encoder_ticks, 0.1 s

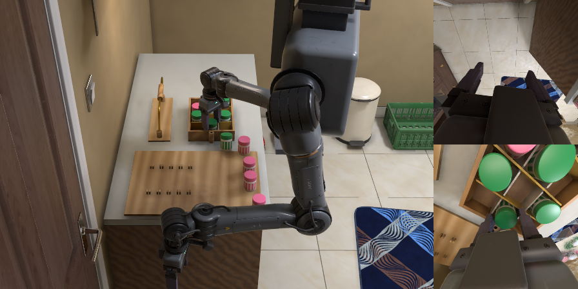R joints 4 2 32 82 2 -87 -3, 393 -469 918, 0 0 -100, -52 -85 0, 56. L joints -17 -5 17 113 7 -95 -24, 310 344 972, 0 0 -100, 0 -100 0, 94. Torso joints 670. Base. Camera -6 1328 2253, 16 -77 -62, -98 -21 1
2094,2073,2412,2985,2074,1059,2013,56,1850,1994,2238,3333,2126,967,1772,94,670,0,0,2048

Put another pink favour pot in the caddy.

2092,2073,2411,3002,2075,1044,2013,56,1850,1994,2238,3333,2126,967,1772,94,670,0,0,2048
